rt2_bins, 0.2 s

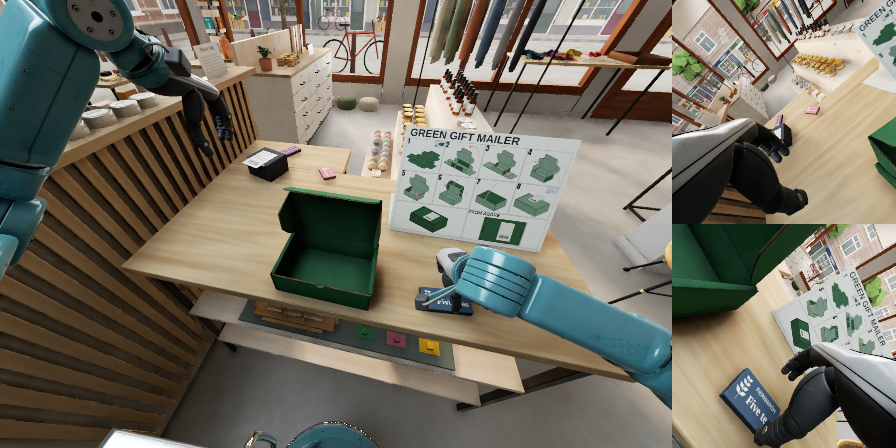R 442 -196 892, 1 -27 -96, 100 4 0, 78, tips 15 1 125, 21 93 125, 4 94 126. L 549 299 1134, 0 0 -100, -100 0 0, 52, tips 15 -13 124, 21 -80 125, 4 -80 125. Base. Head 8 45. Camera 163 11 1328, 70 10 -71, 14 -99 0

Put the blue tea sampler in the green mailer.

0 128 124 112 128 130 128 48 128 128 128 128 128 128 128 128 128 128 128 128 128 128 128 116 128 128 128 128 128 128 128 128 128 128 128 128 128 128
